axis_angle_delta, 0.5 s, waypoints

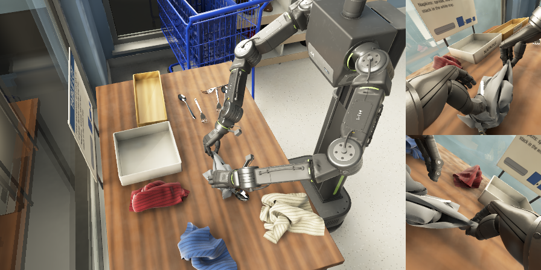R 571 79 832, 0 21 -98, 100 9 1, 0, tips 13 32 105, 18 43 106, 3 39 106, -11 38 102, -23 40 92. L 572 224 864, -16 -39 -91, -91 42 -2, 45, tips 13 -10 105, 18 -68 105, 3 -68 105, -10 -68 102, -23 -70 92. Base. Camera 789 919 1906, -14 -66 -74, -97 24 -3

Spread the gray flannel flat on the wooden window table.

right position: 0.0 0.0 0.0; thumb: 0.5 3.8 -2.2; index: -0.3 -2.0 -1.1; middle: 0.2 -1.1 -0.7; ring: 0.0 0.0 0.0; little: 0.0 0.0 0.0
left position: -0.4 1.7 2.8; rotation: 0.91 0.42 -0.05 0.3; gripper: 4.5; thumb: 0.0 0.1 0.0; index: 0.0 0.0 0.0; middle: 0.0 0.0 0.0; ring: 0.0 0.0 0.0; little: 0.0 0.0 0.0
base: 0.0 0.1 0.0
